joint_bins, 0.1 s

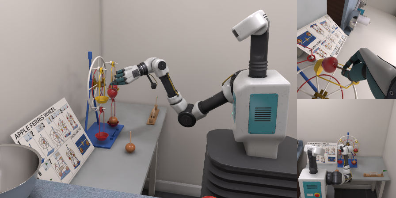R joints 47 18 113 52 -80 -88, 646 -205 342, 94 -1 -35, 2 100 0, 0, tips 15 39 125, 16 55 126, 7 44 67, -10 41 60, -21 40 54. Torso joints 258. Base. Camera 270 1072 738, 14 -93 -34, -98 -17 4

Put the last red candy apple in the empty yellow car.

128 127 125 128 131 126 1 128 128 128 128 128 128 128 128 128 128 128 128 128 128 128 128 128 128 128
